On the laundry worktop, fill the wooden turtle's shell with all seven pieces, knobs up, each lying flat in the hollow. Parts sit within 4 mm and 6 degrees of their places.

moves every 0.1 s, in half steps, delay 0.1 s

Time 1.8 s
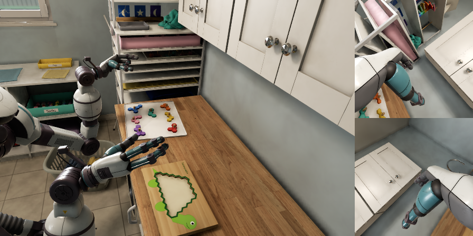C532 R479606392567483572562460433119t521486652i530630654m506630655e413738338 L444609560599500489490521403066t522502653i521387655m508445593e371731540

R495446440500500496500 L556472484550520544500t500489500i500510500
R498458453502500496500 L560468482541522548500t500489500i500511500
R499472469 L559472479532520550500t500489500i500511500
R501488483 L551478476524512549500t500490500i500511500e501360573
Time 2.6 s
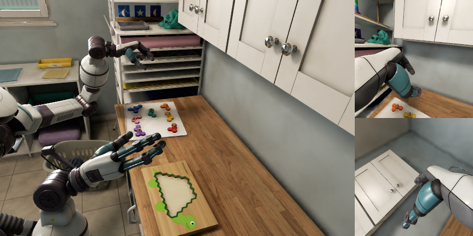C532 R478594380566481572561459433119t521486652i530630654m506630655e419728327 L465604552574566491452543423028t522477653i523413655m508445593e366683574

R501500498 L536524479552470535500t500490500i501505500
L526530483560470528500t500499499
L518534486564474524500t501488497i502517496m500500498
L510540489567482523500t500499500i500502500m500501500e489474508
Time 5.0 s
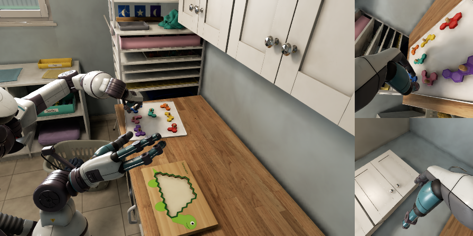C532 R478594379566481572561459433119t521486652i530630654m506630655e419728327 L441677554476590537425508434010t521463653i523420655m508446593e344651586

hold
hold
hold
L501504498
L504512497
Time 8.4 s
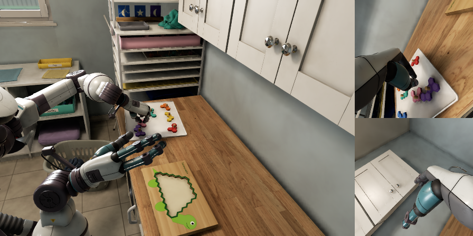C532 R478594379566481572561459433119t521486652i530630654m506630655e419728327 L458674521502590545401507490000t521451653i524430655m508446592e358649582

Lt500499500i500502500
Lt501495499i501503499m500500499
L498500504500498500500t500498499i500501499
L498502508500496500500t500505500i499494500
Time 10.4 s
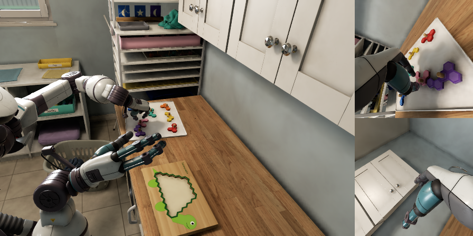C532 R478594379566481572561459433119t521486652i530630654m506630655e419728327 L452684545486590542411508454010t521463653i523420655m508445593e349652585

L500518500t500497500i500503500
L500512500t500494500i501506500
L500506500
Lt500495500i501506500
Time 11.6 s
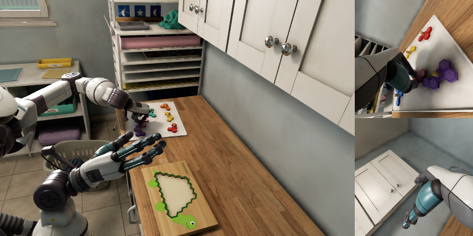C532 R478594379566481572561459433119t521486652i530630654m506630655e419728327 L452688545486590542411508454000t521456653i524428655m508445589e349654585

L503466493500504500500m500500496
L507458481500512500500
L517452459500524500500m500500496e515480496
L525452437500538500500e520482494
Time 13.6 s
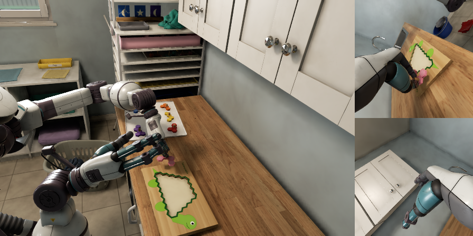C532 R478594379566481572561459433119t521486652i530630654m506630655e419728327 L493674456544590500485507599000t521456653i524428655m509444578e394656561

L556502391500570500500e605514381
L555504393500568500500e603510365
L551508400500562500500e587504366
L545514415500554500500e570498374
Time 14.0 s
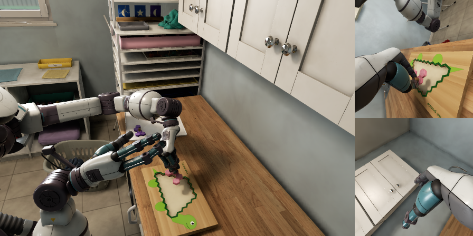C532 R478594380567481572561459433119t521486652i530630654m506630655e419728327 L504674433538590478535508593000t521456653i524428655m509444578e416659537

L531518439501538498500t502491497e550498404
L518520462501524498500e530500437
L509520485501510498500
L502520496
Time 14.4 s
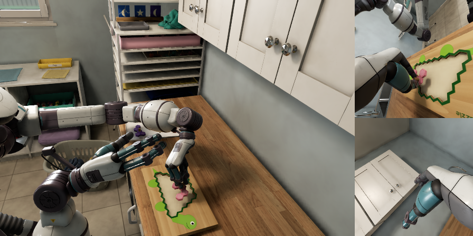C532 R478595379566481572561459433119t521486652i530630654m506630655e419728327 L511678418530590467561508579000t521456653i524428655m509444578e427659516

L500518500501500498500
L502510501
L502504501
hold
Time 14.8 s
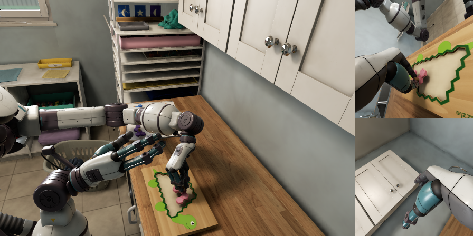C532 R478594380566481572561459433119t521486652i530630654m506630655e419728327 L512681418530590467562508578000t521456653i524428655m509444578e428661514

hold
hold
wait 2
L504502502499496502500
L505504503496492503500
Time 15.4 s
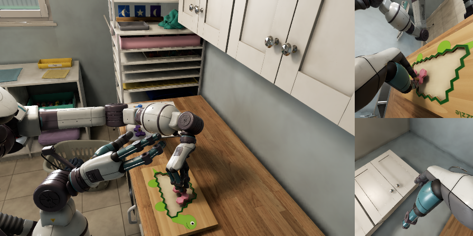C532 R478594379566481572561459433119t521486652i530630654m506630655e419728327 L512681418530590467562508578000t521456653i524428655m509444578e427661515

L507506503496492503500
L506508501497492501500
L503508499
L500510500
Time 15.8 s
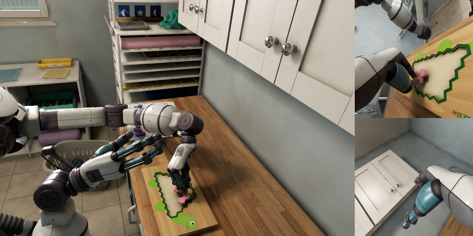C532 R478594380566481572561459433119t521486652i530630654m506630655e419728327 L513682418530589467558510581000t521456653i524428655m509444578e427663516

L500510500
L500510500
L501508498500498500500
L501506498
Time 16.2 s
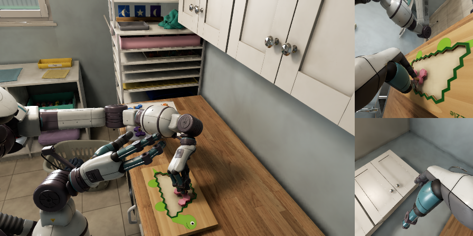C532 R478594379566481572561459433119t521486652i530630654m506630655e419728327 L513684418531589467557510581000t521456653i524428655m509444578e427664516

L501504498500498500500
hold
hold
hold
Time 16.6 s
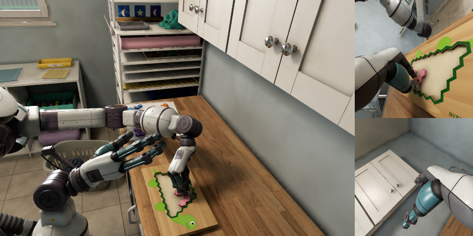C532 R478594379566481572561459433119t521486652i530630654m506630655e419728327 L513685418531589468556510582000t521456653i524428655m509444578e426665516

L500500500t502496499i501504499
L500502500t500499500i500501500
Lt500501500i500499500
hold
L500498500t500501500i500499500
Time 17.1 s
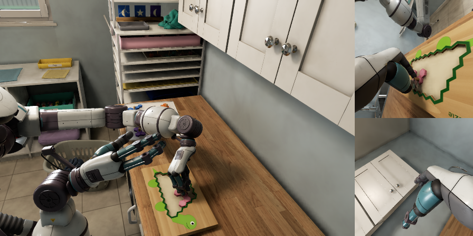C532 R478594379566481572561459433119t521486652i530630654m506630655e419728327 L513686418531589468556510582001t521457653i524427655m509444578e426665516

L500494500t500501500i500499500
L500490500t500505500i499495500m500500501
L500486500t500506500i499494500m500500502
L499478502500498500500t500504500m500502509e499482506
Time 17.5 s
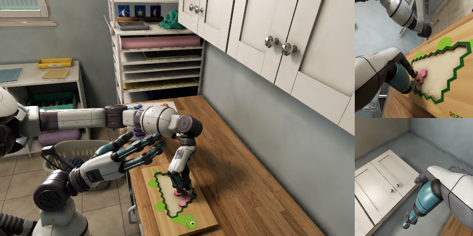C532 R478594379566481572561459433119t521486652i530630654m506630655e419728327 L513685418531589468556510582004t521459653i524425655m509444579e427664516

L498470508500494500500m500501506
L495466524500482500500m500501509
L493468543500470500500m500500506
L491472566500456500500m500500506
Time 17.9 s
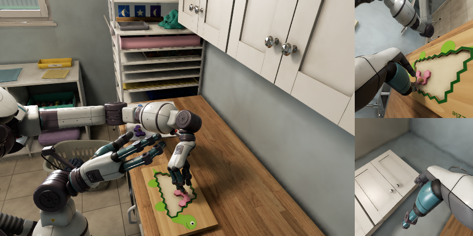C532 R478594379566481572561459433119t521486652i530630654m506630655e419728327 L513679420533590470551510585010t521463653i523420655m509446586e425661519

L488480581500444500500e441486602
L488490592500436500500m500500502e431480609
L487496593498434499500e427476603
L487502593498434499500
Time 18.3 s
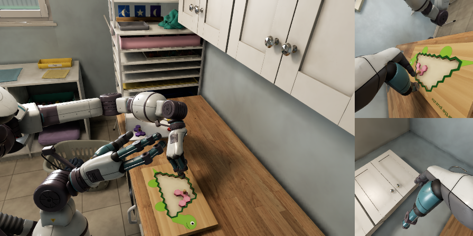C532 R478594380566481572561459433119t521486652i530630654m506630655e419728327 L511675436542590485515509598010t521463653i523420655m509446592e414658539

L489498594501432498500
L489500594500432500500
L491498593500432500500
L491500593500432500500e454474542
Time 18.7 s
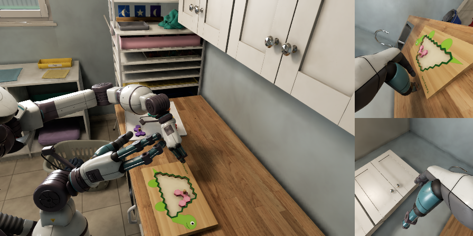C532 R478594379566481572561459433119t521486652i530630654m506630655e419728327 L509675457544589507467509594010t521463653i523420655m509446593e400652555

L493500594501432498500e462478533
L492500596502432501500e471482524
L492502596502432501500e482488514
L495498595502430501500e489488508
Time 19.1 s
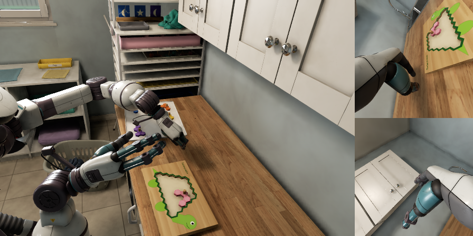C532 R478594379566481572561459433119t521486652i530630654m506630655e419728327 L507675478536589527427509568010t521463653i523420655m509446593e392648563

L495502595502430501500e496490503
L496500598502430501500e501484498
L496500598504432502500
L496500598504432502500
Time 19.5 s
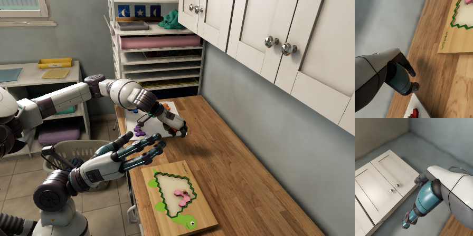C532 R478594379566481572561459433119t521486652i530630654m506630655e419728327 L505675498519590540404509525010t521463653i523420655m509446593e390646565

L496504598501430503500
L497508600501430503500e518494486
L496514598503432504500e518490484
L496518589503438504500
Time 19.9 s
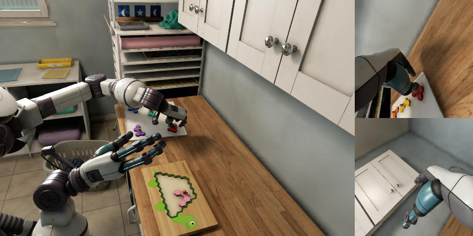C532 R478594379566481572561459433119t521486652i530630654m506630655e419728327 L504676519497590544403508477010t521463653i523420655m509446593e392645563

L496520575503448504500
L496522556501462503500
L499520535501474503500
L499516517
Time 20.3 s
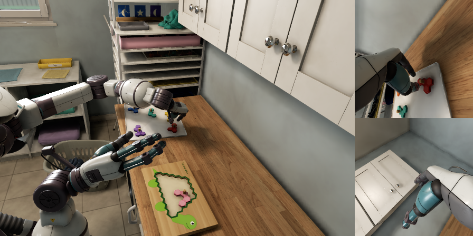C532 R478594379566481572561459433119t521486652i530630654m506630655e419728327 L502679535480590540418508443010t521463653i523420655m509446593e394646561

L500512504502496501500
hold
hold
hold
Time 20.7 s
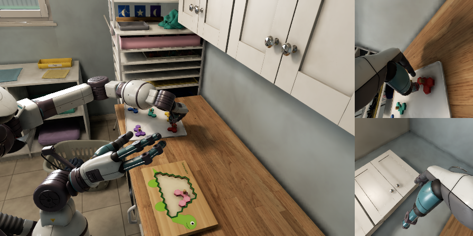C532 R478594379566481572561459433119t521486652i530630654m506630655e419728327 L502682538478589539422508438010t521463653i523420655m509446593e395647560

L500508500
L499514502
L499522502
L501526503
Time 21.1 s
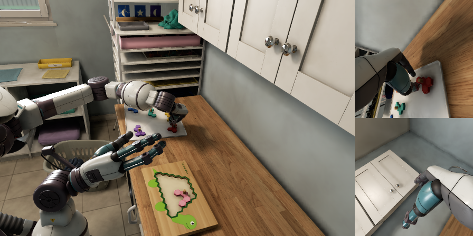C532 R478594379566481572561459433119t521486652i530630654m506630655e419728327 L502683538478589539422508438010t521463653i523420655m509446593e395648560

L502524501e499504502
L500518500t500499500i500503500
L500510500t501496500i501506500
L500506500i501506500
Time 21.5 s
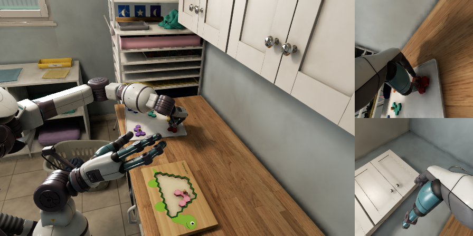C532 R478595379566481572561459433119t521486652i530630654m506630655e419728327 L502688538477589540422507438009t521463653i523421655m509446593e395649561

Lt500496501i501506500
Lt500497500i501506500
Lt500496500i501506500
Lt500494500i500501500
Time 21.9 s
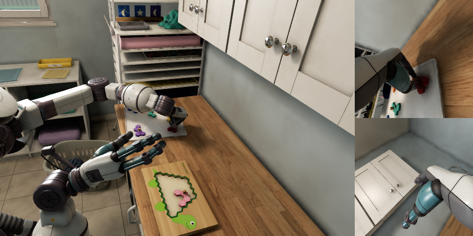C532 R478594379566481572561459433119t521486652i530630654m506630655e419728327 L502688538478589539422507438002t521459653i524428656m509446593e395650561

Lt500496499i500505498
Lt501493498i501508497m500500497
Lt502493497i502511496m500501496
Lt501495498i501507498
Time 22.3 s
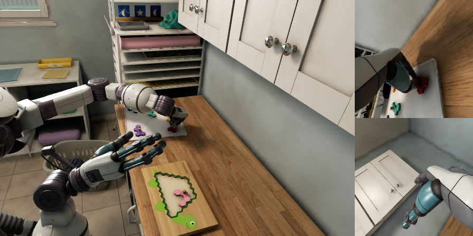C532 R478594379566481572561459433119t521486652i530630654m506630655e419728327 L502689538478589539422507438000t521458653i524429655m509446591e395650561

L500496500t502496499i501505499m500500496
L500486500m500500496
L500474496500502500500
L498460490500506500500t501495499m500499497
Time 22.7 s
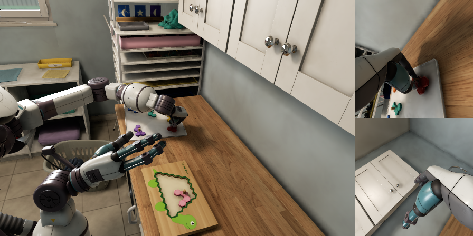C532 R478594379566481572561459433119t521486652i530630654m506630655e419728327 L502687538478589539421507438000t521459653i525429655m509446586e395649561

L495454478500516500500
L491452463500530500500
L489458444500544500500e476476518
L487466430500554500500
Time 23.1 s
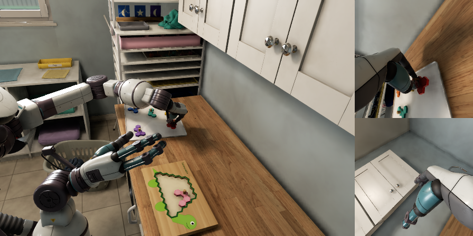C532 R478594379566481572561459433119t521486652i530630654m506630655e419728327 L501678532484589543413507452001t521459653i525429655m509445584e393646562

L484478422500562500500t501493498i501506498m500500499
L483494419500566500500i501507498m500500498
L484500417498568499500t501492497i501508497m500499497
L484504417497568501500t501491497m500499497e467506524
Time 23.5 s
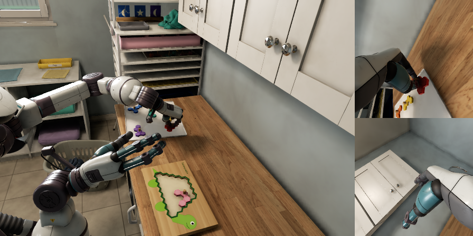C532 R478594379566481572561459433119t521486652i530630654m506630655e418728327 L499674516504588546400508494000t521458653i525430655m509445583e387644566

L484500417497566501500t501490498i501509497m500499497
L483500419497566501500
L483502419497568501500
L485502420497568501500t502490497e484506510
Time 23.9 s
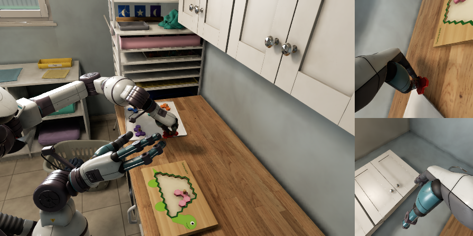C532 R478594379566481572561459433119t521486652i530630654m506630655e419728327 L496674498525589539409507541001t520458653i524430655m509444579e382646570

L487502421497568501500
L486502421497568501500
L487502421497568501500
L488502422497568501500
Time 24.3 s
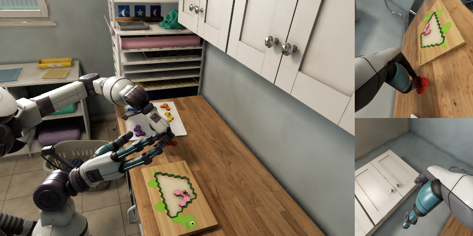C532 R478594379566481572561459433119t521486652i530630654m506630655e419728327 L493674481540589523439507579000t520458653i524430655m509444579e381648571

L490502422497568501500e529512481
L489504420499568502500
L491500421499568502500
L491502421497568501500
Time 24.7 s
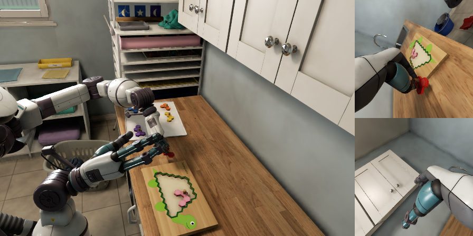C532 R478594380566481572561459433119t521486652i530630654m506630655e419728327 L491674463546589502482507598000t520458653i524430655m509444579e386650567

L493504421497568501500
L493504421499568502500e569524438
L494506424499564502500e569518433
L493510430499556502500
